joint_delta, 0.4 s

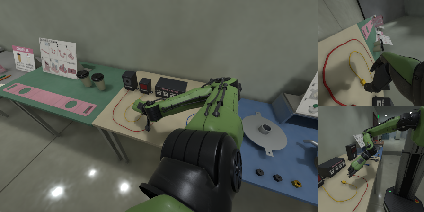R joints -32 76 128 -61 48, 414 -443 78, 17 -57 -81, 99 10 14, 25, tips 15 19 124, 15 74 125, 7 44 74, -10 40 66. Torso joints 688. Base. Head -60 47. Camera 90 -70 623, 34 -60 -73, -87 -50 0

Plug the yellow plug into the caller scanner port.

R660303402464171501t500499500i500501500m499500501r500500500 B500500500
